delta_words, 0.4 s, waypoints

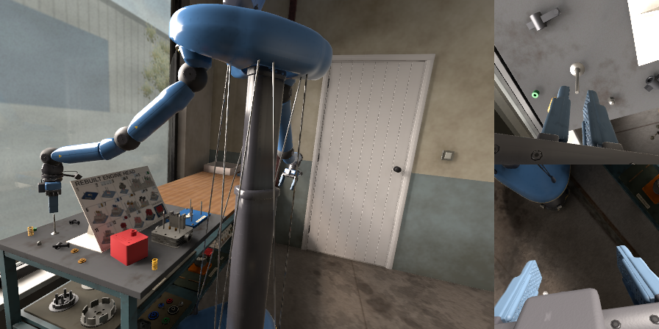R 305 405 1576, -30 91 -27, -67 0 74, 94. L -790 414 938, -3 100 -2, 67 0 -75, 20. Base. Camera 527, 1 17 99, 100 -8 0

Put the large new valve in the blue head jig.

R right 0 L down 33 B500500500
